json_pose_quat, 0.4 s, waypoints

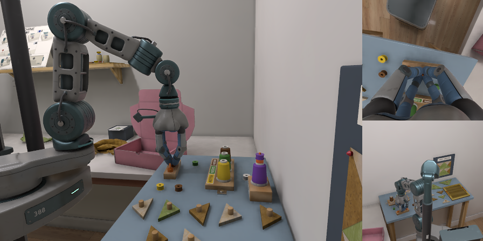R 412 262 43, 0 0 -100, 39 92 0, 3, tips 0 -10 159, 11 0 159, 0 12 159, -11 0 159. Base. Camera 715 -367 301, -38 90 -20, 92 38 -5
{"arm": {"position": [0.412, 0.262, 0.043], "rotation": [0.000, 0.197, 0.980, 0.000], "gripper": 0.003, "thumb": [0.000, -0.010, 0.159], "index": [0.011, 0.000, 0.159], "middle": [0.000, 0.012, 0.159], "ring": [-0.011, 0.000, 0.159]}, "base": [0.000, 0.000, 0.000]}

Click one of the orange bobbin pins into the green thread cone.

{"arm": {"position": [0.421, 0.263, 0.072], "gripper": 0.000, "thumb": [0.000, 0.010, 0.145], "index": [-0.020, 0.000, 0.136], "middle": [0.000, -0.019, 0.137], "ring": [0.021, 0.000, 0.136]}}
